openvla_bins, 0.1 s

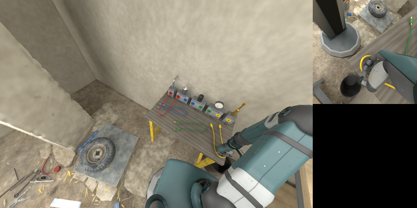R 505 375 760, 49 74 46, -76 11 64, 0, tips 18 37 105, 20 52 109, 7 44 64. Base. Camera 856, 0 -61 -79

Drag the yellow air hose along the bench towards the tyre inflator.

128 131 130 127 127 128 0 128 127 128 128 129 128 128 128 128 128 128 128
